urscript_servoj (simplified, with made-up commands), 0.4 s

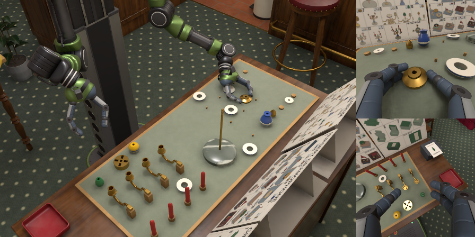R joints 41 -5 136 50 -104 85, 446 -396 306, 53 -23 -82, -40 -92 0, 60, tips 0 -39 145, 12 38 147, -12 38 147. L joints 31 -2 67 73 -75 -16, 548 285 28, 93 -14 -33, -21 -96 -16, 41, tips 0 31 145, 12 -23 145, -12 -32 147. Torso joints 786. Base. Camera 1182 -725 1112, -50 48 -72, 72 70 -4
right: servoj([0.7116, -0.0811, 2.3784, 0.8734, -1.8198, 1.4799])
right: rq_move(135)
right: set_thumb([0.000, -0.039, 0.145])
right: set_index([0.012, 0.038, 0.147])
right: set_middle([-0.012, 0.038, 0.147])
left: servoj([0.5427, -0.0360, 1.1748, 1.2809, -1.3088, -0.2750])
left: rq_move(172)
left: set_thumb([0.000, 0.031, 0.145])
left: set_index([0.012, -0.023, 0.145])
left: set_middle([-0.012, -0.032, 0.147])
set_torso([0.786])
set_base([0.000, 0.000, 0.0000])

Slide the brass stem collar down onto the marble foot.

right: servoj([0.7129, -0.0815, 2.3789, 0.8744, -1.8203, 1.4793])
left: servoj([0.5402, -0.0439, 1.1978, 1.2771, -1.3107, -0.2603])
left: rq_move(202)
left: set_thumb([0.000, 0.021, 0.143])
left: set_middle([-0.012, -0.022, 0.145])
set_base([0.000, 0.000, -0.0001])
